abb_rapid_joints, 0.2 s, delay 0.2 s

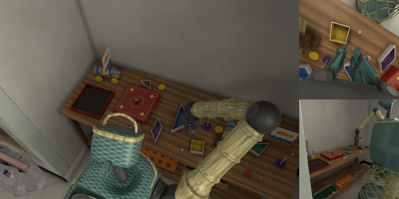R joints 142 25 30 132 -64 -42 59, 539 -132 886, 0 0 -100, -17 99 0, 18. Torso joints 559. Camera -203 -331 2309, 49 30 -82, 42 -90 -8
MoveAbsJ [142.2,25.3,29.7,131.5,-63.5,-41.8,58.6], vmax, fine, tool0;
g_MoveTo 18.2;
Set_torso [558.7];

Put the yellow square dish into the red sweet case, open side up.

MoveAbsJ [141.1,30.6,20.1,134.2,-74.0,-37.6,55.9], vmax, fine, tool0;
g_MoveTo 20.0;
